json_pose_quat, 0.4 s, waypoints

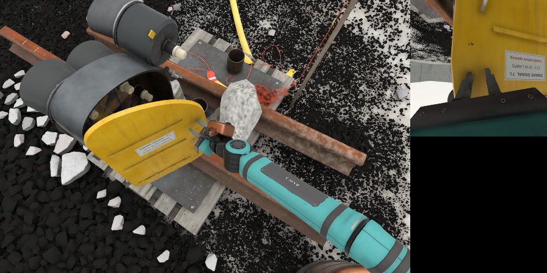R 903 542 832, 75 46 -48, -61 75 -24, 28. Camera 512 579 1743, 36 -7 -93, -20 -98 -1
{"arm": {"position": [0.903, 0.542, 0.832], "rotation": [0.507, -0.346, 0.787, 0.068], "gripper": 0.028}}

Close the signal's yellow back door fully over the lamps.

{"arm": {"position": [1.059, 0.621, 0.832], "rotation": [0.621, -0.416, 0.654, 0.116]}}
